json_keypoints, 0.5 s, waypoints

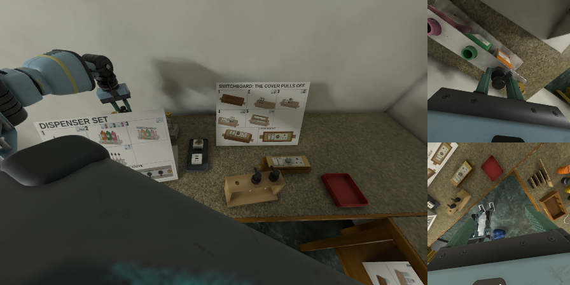R 438 -358 498, 0 0 -100, 0 -100 0, 110. L 460 642 157, 1 0 -100, -75 66 -1, 31. Base. Head 25 50. Camera 140 32 585, 58 27 -77, 42 -91 0
{"right": {"points": [437.7, -358.2, 618.2, 438.0, -293.2, 498.2, 437.8, -423.2, 498.2]}, "left": {"points": [458.7, 642.3, 276.7, 440.7, 659.0, 156.5, 478.9, 625.7, 156.8]}, "base": [0.0, 0.0, 0.000], "head": [0.437, 0.874]}

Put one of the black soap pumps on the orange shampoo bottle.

{"right": {"points": [437.7, -357.8, 618.2, 438.0, -292.8, 498.2, 437.8, -422.8, 498.2]}, "left": {"points": [460.1, 644.5, 276.4, 461.6, 653.5, 156.3, 456.5, 632.7, 156.6]}, "base": [0.0, 0.1, 0.000]}
